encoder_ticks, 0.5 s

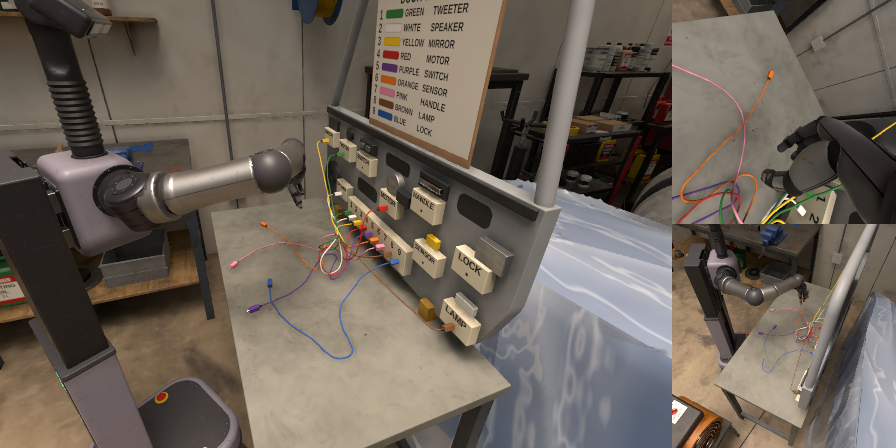R joints 114 50 63 97 -80 -57 -19, 535 -158 191, 3 -33 -94, 51 82 -27, 16, tips 12 19 104, 13 60 105, 5 36 62, -8 34 55. Torso joints 806. Base. Camera -179 -885 673, 69 55 -48, 63 -77 3
3344,2619,2767,3154,1138,1401,1828,16,12,19,104,13,60,105,5,36,62,-8,34,55,806,0,0,2048

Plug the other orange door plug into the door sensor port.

3303,2540,2766,3099,1199,1461,2057,16,12,19,104,12,60,105,5,36,62,-8,34,55,806,0,0,2048
